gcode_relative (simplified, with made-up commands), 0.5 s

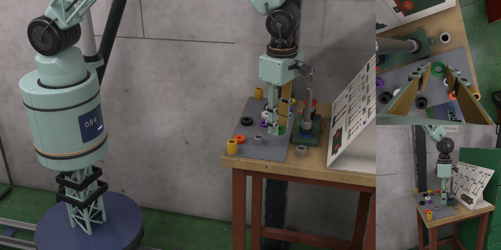R 839 114 933, 0 0 -100, -22 -98 0, 43. Base. Camera 1267 -1086 1653, -47 73 -49, 86 51 -5

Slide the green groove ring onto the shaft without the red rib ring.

G91 G1 X11.8 Y10.3 Z118.7 A0.0 B0.0 C0.0 S37.4
